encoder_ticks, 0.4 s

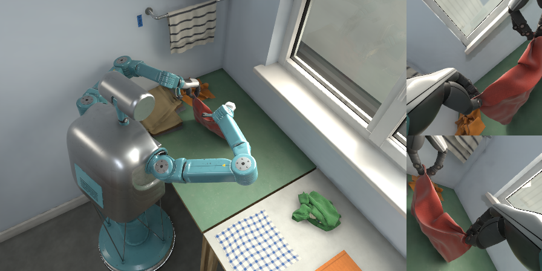R joints 127 60 -108 124 63 -56 59, 538 -202 1033, 21 6 -98, 94 28 22, 0, tips 14 35 125, 21 48 125, 4 51 126. L joints 100 24 -76 112 47 -88 71, 543 17 1033, 21 -5 -98, -95 23 -21, 1, tips 15 -38 123, 21 -54 125, 4 -55 124. Torso joints 238. Base. Camera -369 -777 2218, 49 39 -78, 65 -76 3
3498,2732,823,3457,2769,1416,2717,0,14,35,125,21,48,125,4,51,126,3182,2317,1184,3328,2582,1048,2858,1,15,-38,123,21,-54,125,4,-55,124,238,0,0,2048

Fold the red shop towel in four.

3574,2767,861,3465,2855,1392,2657,0,16,49,121,20,41,123,5,46,123,3252,2299,1224,3349,2617,977,2885,0,16,-44,121,21,-49,123,4,-54,124,238,0,0,2048
